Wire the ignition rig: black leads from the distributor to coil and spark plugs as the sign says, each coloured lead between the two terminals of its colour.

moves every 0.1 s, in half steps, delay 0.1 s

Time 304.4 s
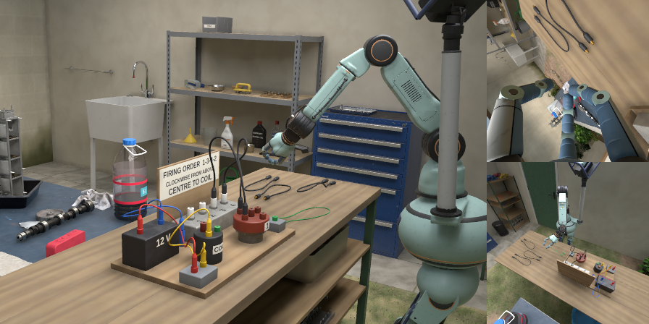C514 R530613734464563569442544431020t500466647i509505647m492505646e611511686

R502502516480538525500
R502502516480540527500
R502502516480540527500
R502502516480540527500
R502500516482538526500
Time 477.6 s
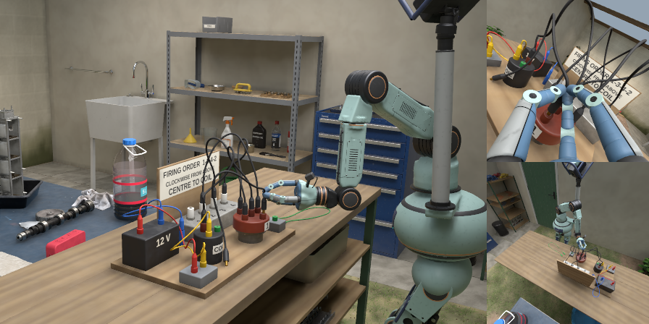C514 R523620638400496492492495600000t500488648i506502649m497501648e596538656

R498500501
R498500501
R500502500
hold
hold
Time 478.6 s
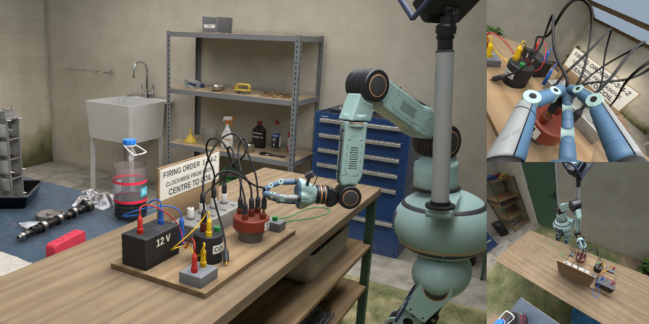C514 R523618638400497492492494600000t500488648i506502649m497501648e597536657

R500482496t500526484i466482471m531483472
R500490496t500521488i472485478m525486479
R501494497
hold
R500500500
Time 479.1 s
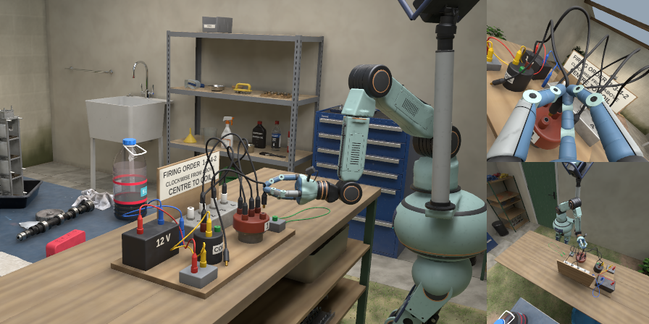C514 R523615637400497492492494600000t500488648i506502649m497501648e599533657

hold
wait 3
R499508503496500500500
R498516505493500498500
R500516504493500498500
R501514502493500498500
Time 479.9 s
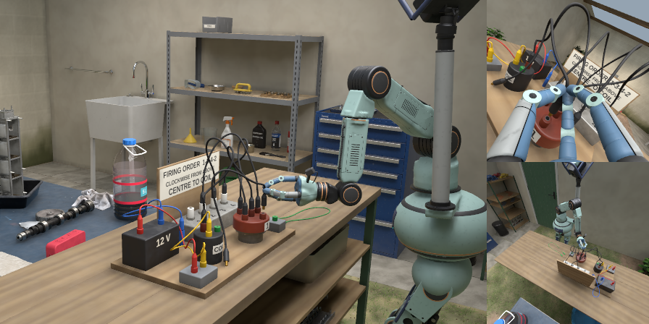C514 R523617638400497492492497600000t500488648i506502649m497502648e598534657

hold
hold
hold
R499502503
R497506503
R498510501499500503500
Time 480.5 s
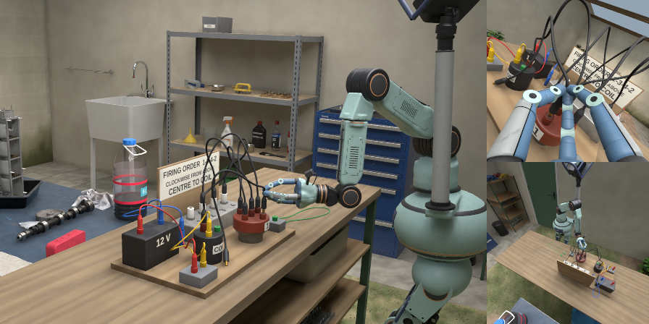C514 R523619638400497492492500600000t500488648i506502649m497502648e597536657

R500512500
R500512500
R500512500t500522487i470484476m528485477
Rt500526484i466481471m531482472
R500500500500500500500t500531479i461478462m536479463
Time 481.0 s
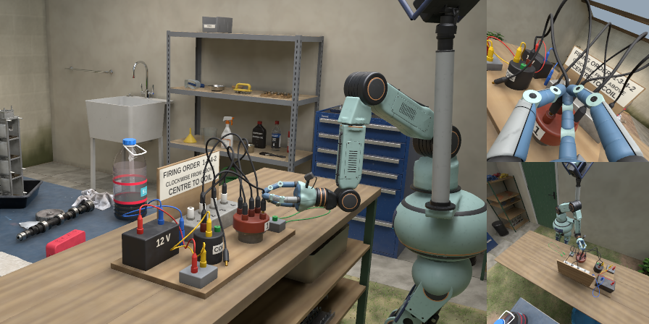C514 R523621638400495492492501600000t500488648i506502649m497502648e595539656

Rt500532478i459478459m538479460
hold
R500502500501500497500
hold
hold
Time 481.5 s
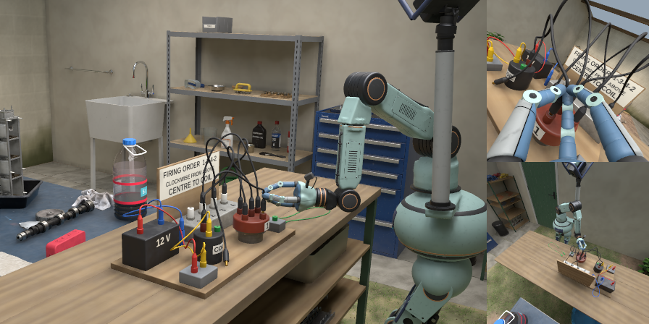C514 R523621638400496492492501600000t500488648i506502649m497501648e595539656

Rt500535474i457476453m540477454
Rt500537471i455475447m542476448
R498504501
R497508499
R498512501
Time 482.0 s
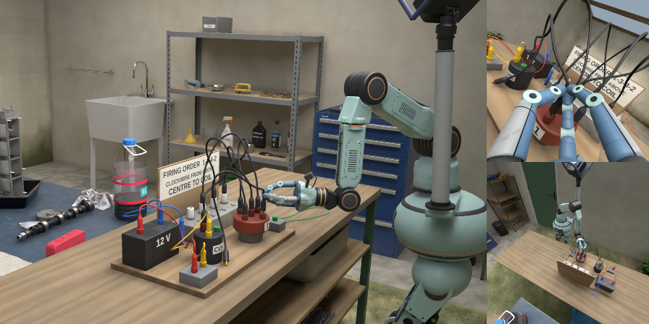C514 R522621638400496492492501600000t500488648i506502649m497501648e595539656

R500516500
R500520500
R502520499
R502522499
R500524500
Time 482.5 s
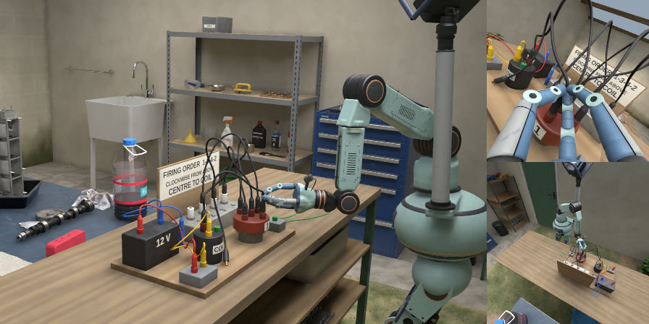C514 R522622638400495492492501600000t500488648i506502649m497501648e594541656

R500528500
R501530502t500537471
R501532502
R500532500
R497536499
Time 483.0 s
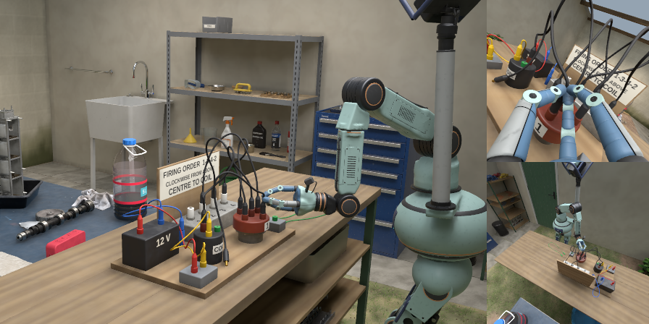C514 R523624638401493492492501600000t500488647i506502649m498502648e593543655

R495502498501500497500
R495500498502500495500
hold
Rm540476450
hold
